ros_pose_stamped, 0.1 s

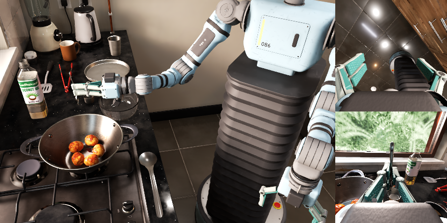R 537 -543 233, 58 -82 -5, -81 -58 6, 5. L 552 211 117, 0 0 -100, 0 -100 0, 120. Camera 1098 182 793, -67 -42 -61, -54 84 1
right_pose: {position: {x: 0.5373, y: -0.5429, z: 0.2333}, orientation: {x: 0.653, y: -0.315, z: 0.602, w: 0.335}}
right_gripper: {position: 0.0049}
left_pose: {position: {x: 0.5521, y: 0.2115, z: 0.1165}, orientation: {x: 1.000, y: 0.000, z: -0.001, w: 0.000}}
left_gripper: {position: 0.1200}

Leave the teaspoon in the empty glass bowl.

right_pose: {position: {x: 0.5042, y: -0.5836, z: 0.2150}, orientation: {x: 0.686, y: -0.314, z: 0.578, w: 0.310}}
right_gripper: {position: 0.0000}
left_pose: {position: {x: 0.5520, y: 0.2113, z: 0.1167}, orientation: {x: 1.000, y: 0.000, z: 0.000, w: 0.000}}
